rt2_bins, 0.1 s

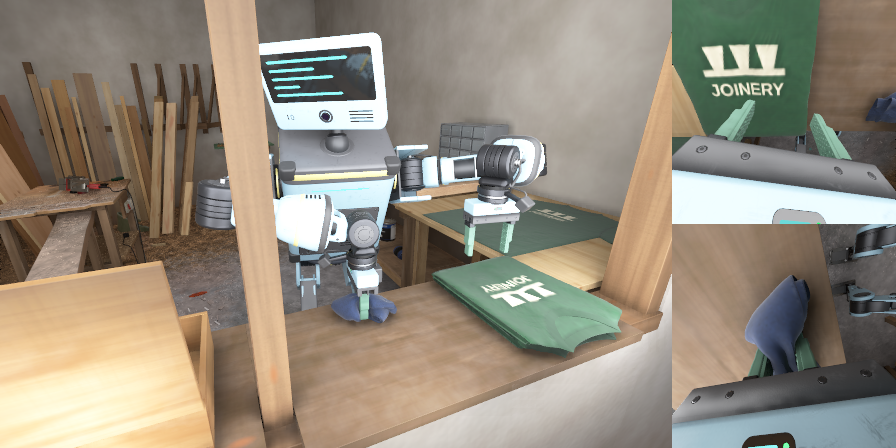R 450 5 15, 0 0 -100, -100 -5 0, 26. L 446 310 148, 0 1 -100, -1 -100 -1, 78. Base. Camera 1113 -136 477, -93 12 -34, 14 99 -3

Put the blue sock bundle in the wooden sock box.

0 128 128 128 128 127 128 207 128 128 128 128 128 128 73 128 128 128
